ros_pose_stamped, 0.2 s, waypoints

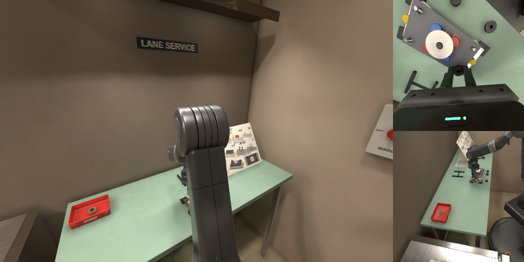R 494 228 62, 0 0 -100, -100 6 0, 24. Base. Camera -80 28 606, 90 27 -35, 29 -96 0
pose: {position: {x: 0.4941, y: 0.2280, z: 0.0616}, orientation: {x: -0.684, y: 0.729, z: 0.000, w: 0.000}}
gripper: {position: 0.0241}
base: {forward: 0.0000, left: 0.0000, turn_left: 0.000}

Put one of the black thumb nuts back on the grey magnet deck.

pose: {position: {x: 0.4940, y: 0.2275, z: 0.0600}, orientation: {x: -0.481, y: 0.877, z: 0.000, w: 0.000}}
gripper: {position: 0.0000}
base: {forward: 0.0000, left: 0.0001, turn_left: 0.000}
